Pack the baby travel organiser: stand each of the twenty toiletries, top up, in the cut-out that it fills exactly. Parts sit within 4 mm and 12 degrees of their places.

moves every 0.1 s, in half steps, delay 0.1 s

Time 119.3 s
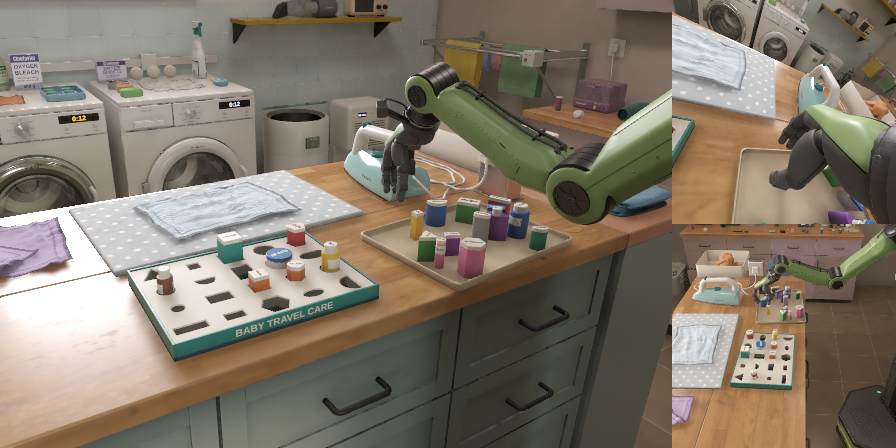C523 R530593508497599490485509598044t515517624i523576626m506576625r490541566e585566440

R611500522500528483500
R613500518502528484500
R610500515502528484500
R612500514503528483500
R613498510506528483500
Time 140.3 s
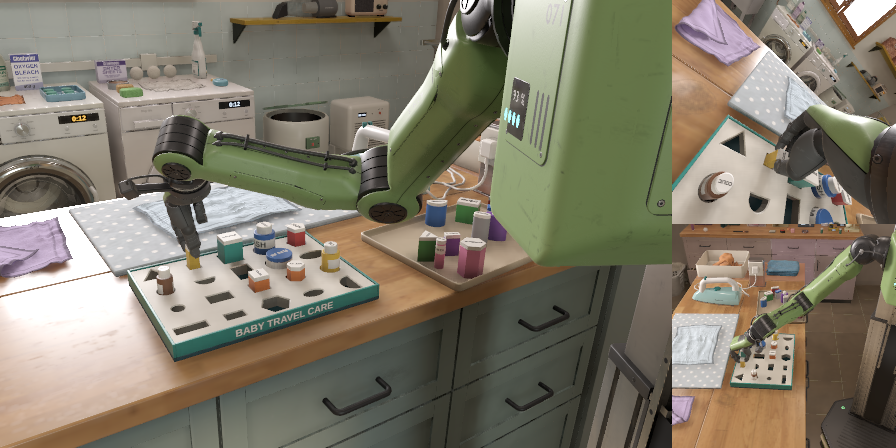C523 R441605465516598508459499591012t514534624i524560626m506561625r490543556e517570444

hold
R500498500t501505499i499496499m500498499
Rt500501500i500499500m500499500
R500496500t500499500i500502500m500502500
R500494498t500498500i500503500m500503500
R500488498t500497500i500504500m500504500
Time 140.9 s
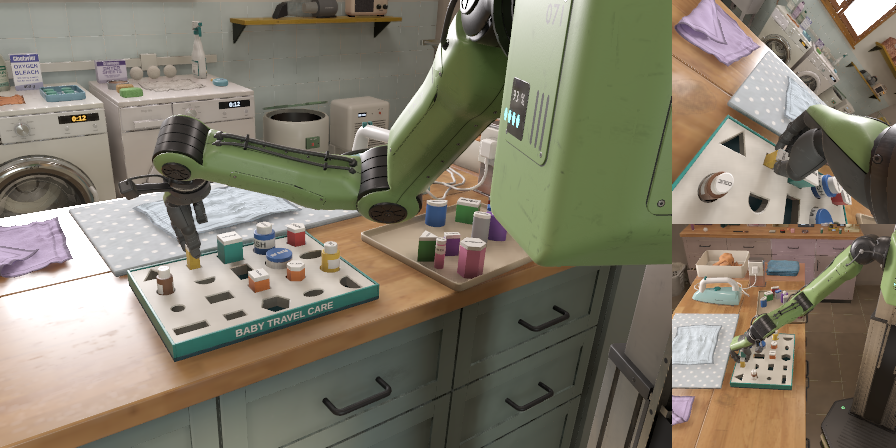C523 R441604465516598508459499591015t514532625i524562626m506563625r490543556e517569444

R498480498502500500500t500496500i500504500m500504500
R490464490502496502500i500504500m500502500r500499503
R477452479500492502500t501498500i500502500r500499505
R459460457494482504500r500499506
R440478440490472506500r500499506
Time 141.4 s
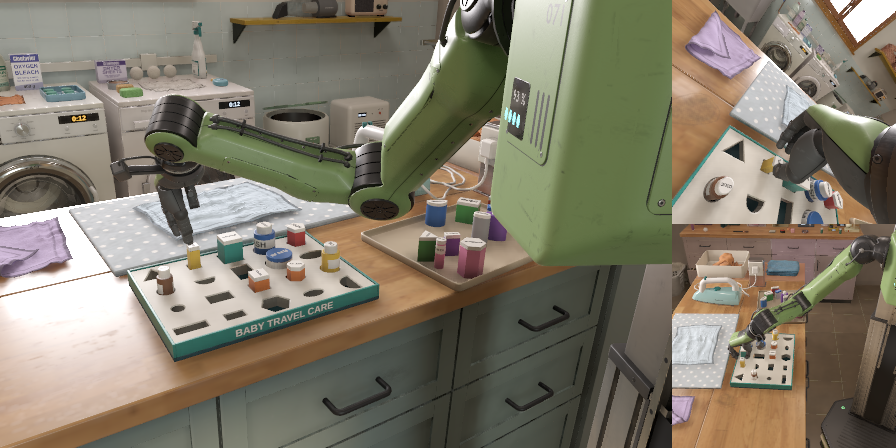C523 R438596462514599509456498590023t514528625i524567626m506567625r490542559e515568444

R432492428490466510500r500499505
R432498428490468512500r500499504
R438500432490470512500
R446500440492474512500
R462500453494482510500
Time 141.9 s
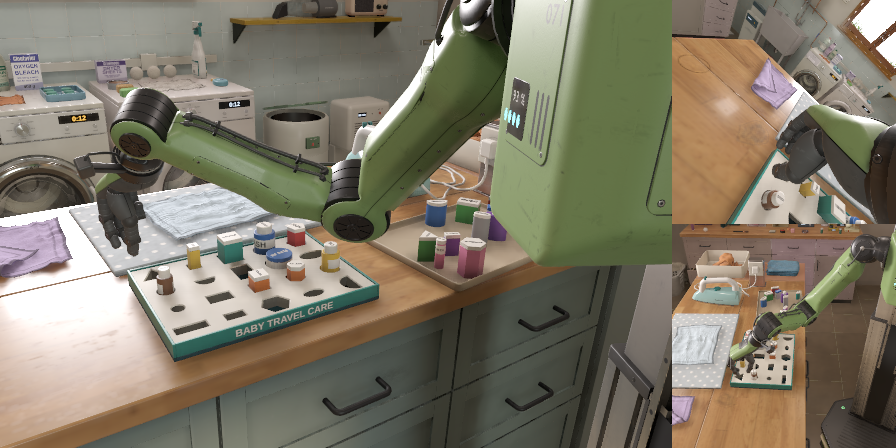C523 R421594444503600503432500574024t515528625i524567626m506567625r490540566e506572433

R475500471496488506500
R487500484
hold
hold
hold
B499500498
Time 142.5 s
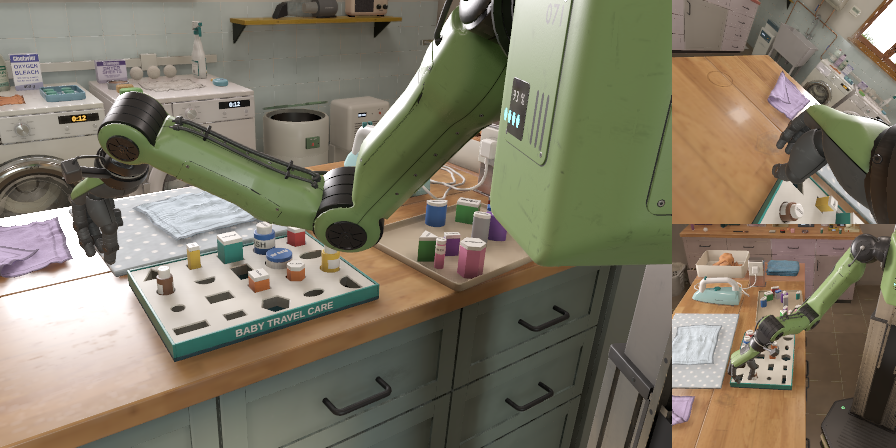C523 R416594439499600501427499569024t515528625i524567626m506567625r490540566e503573429

B495500490
B489500479
R504500502 B483500468
R506498504 B478501458
B473501448
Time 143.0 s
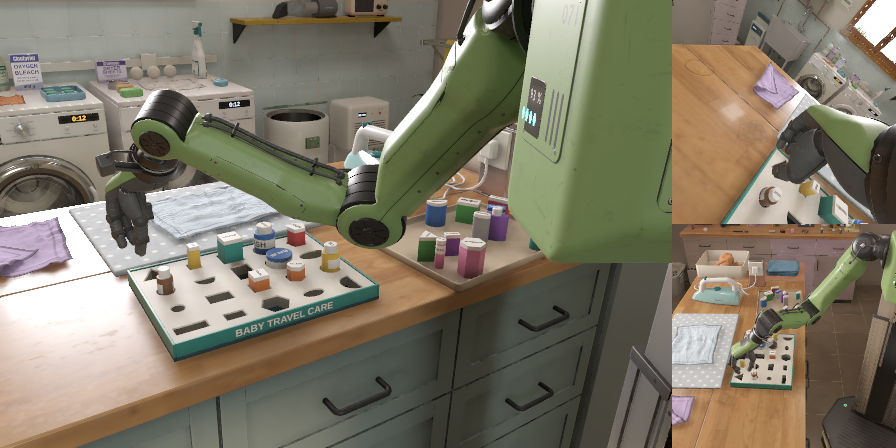C523 R427594449500600501432499573024t515528625i524567626m506567625r490540566e512573432

B468502441
R502498500 B465502435
B462502428
R504498499 B460503424
R502500499500500500500 B458503419
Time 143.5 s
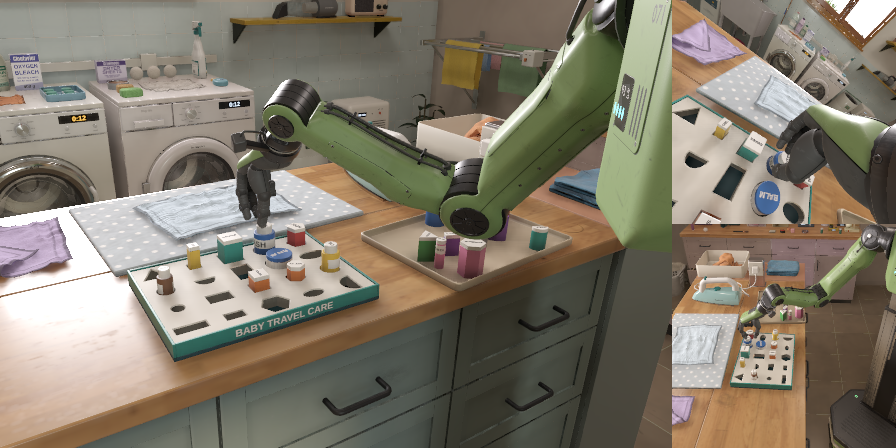C523 R472594478500600501451499587024t515528625i524567626m506567625r490540566e548573441

B457503418
B457503419
B458503420
B460503423
B462503428
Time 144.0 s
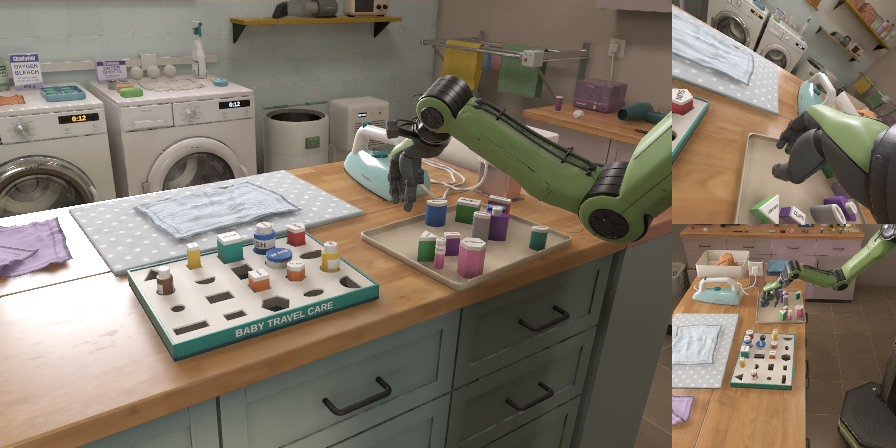C523 R536594498500600501480499598024t515528625i524567626m506567625r490540566e597573440

B465503435
B469502443
B474502452
R497500500 B479501461
R497500500 B484501471
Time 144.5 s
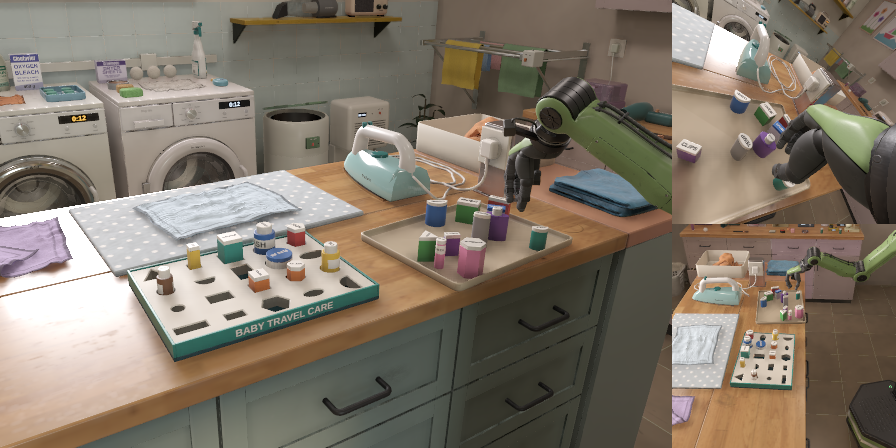C523 R585594500500600501502499600024t515528625i524567626m506567625r490540566e634573429

B490501481
R497500500 B496501490
R496500502
hold
hold
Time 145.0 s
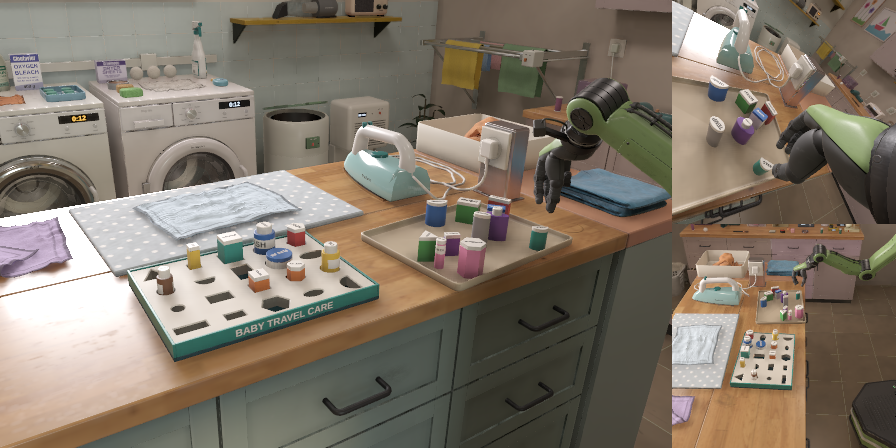C523 R595594499500600501506499600024t515528625i524567626m506567625r490540566e643573425

hold
R501514498 B500500500
R500530500499500502500
R497536500499500502500
R499532502
